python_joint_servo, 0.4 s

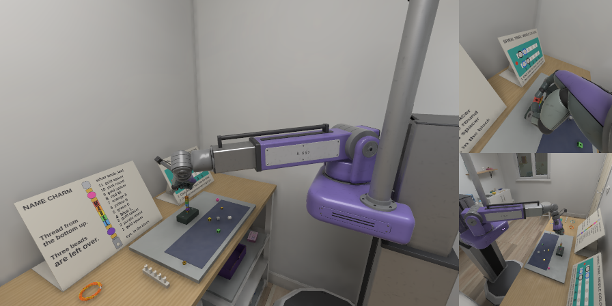R joints -39 86 117 -45 -84 131, 638 293 983, 45 10 -89, 21 -98 0, 0, tips 17 35 104, 19 59 104, 7 34 80, -8 30 72, -18 32 65. Torso joints 701. Camera 37 866 1398, 49 -82 -30, -86 -51 0
arm.servo_j([-0.686, 1.494, 0.117, -0.784, -1.459, 2.289])
arm.gripper.move(0.000)
arm.move_thumb(0.017, 0.035, 0.104)
arm.move_index(0.019, 0.059, 0.104)
arm.move_middle(0.007, 0.034, 0.080)
arm.move_ring(-0.008, 0.030, 0.072)
arm.move_little(-0.018, 0.032, 0.065)
torso.move(0.701)

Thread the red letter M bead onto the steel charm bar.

arm.servo_j([-0.634, 1.502, 0.099, -0.782, -1.536, 2.347])
arm.move_thumb(0.017, 0.037, 0.103)
arm.move_index(0.019, 0.056, 0.103)
arm.move_little(-0.017, 0.032, 0.065)
